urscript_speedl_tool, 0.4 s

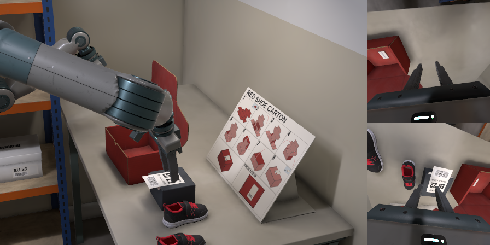R -17 772 1332, 14 96 26, -45 -17 88, 44. L -260 727 1815, 38 91 18, -42 0 91, 44. Base. Camera 898, 1 42 91, 100 -3 0

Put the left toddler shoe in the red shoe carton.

speedl(in_tool([0.021, -0.135, 0.003, 0.16, -0.15, -0.09]), a=5) # right
rq_move(168) # right
speedl(in_tool([0.000, -0.001, -0.001, 0.00, 0.00, 0.00]), a=5) # left
rq_move(167) # left
set_base([0.000, 0.000, 0.000])
